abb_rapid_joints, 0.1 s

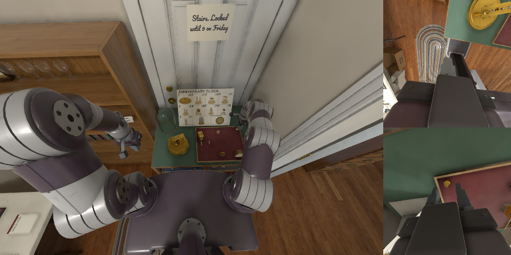R joints 22 73 18 47 -1 41 70, 548 -399 64, 0 -1 -100, -100 1 0, 42. L joints 18 -11 28 131 2 31 -20, 280 240 325, 1 0 -100, 0 -100 0, 0. Torso joints 918. Base. Camera 21 -25 902, 54 -1 -84, -3 -100 -1
T_ROB_R: MoveAbsJ [22.0,72.8,18.3,46.5,-1.2,41.5,69.6], vmax, fine, tool0;
T_ROB_R: g_MoveTo 42.3;
T_ROB_L: MoveAbsJ [18.4,-10.9,28.5,131.0,1.9,31.1,-20.1], vmax, fine, tool0;
T_ROB_L: g_MoveTo 0.0;
Set_torso [918.1];
Set_base [0.0,0.0,0.0];

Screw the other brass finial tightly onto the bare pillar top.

T_ROB_R: MoveAbsJ [22.0,73.4,18.1,46.1,-1.0,41.6,69.4], vmax, fine, tool0;
T_ROB_R: g_MoveTo 25.3;
T_ROB_L: g_MoveTo 0.1;
